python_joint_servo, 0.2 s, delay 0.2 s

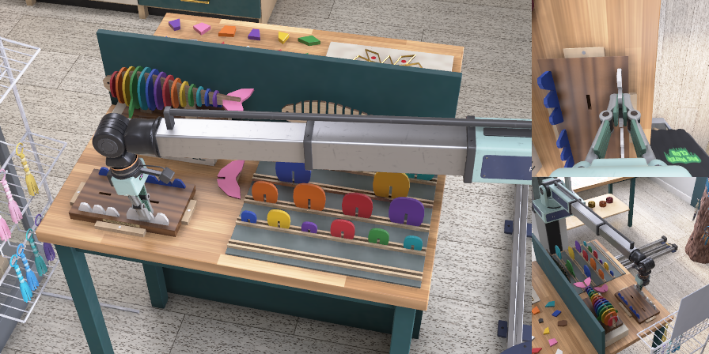R joints -6 87 287 283 1 -97 6, 1036 105 47, -17 0 -99, -1 100 0, 5. Torso joints 654. Base. Camera 412 1236 1384, 20 -68 -70, -97 -25 -4
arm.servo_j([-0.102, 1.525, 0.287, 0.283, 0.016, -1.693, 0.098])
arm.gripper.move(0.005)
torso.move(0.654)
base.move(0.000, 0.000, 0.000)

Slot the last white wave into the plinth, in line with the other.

arm.servo_j([-0.101, 1.514, 0.292, 0.289, 0.022, -1.720, 0.097])
arm.gripper.move(0.000)
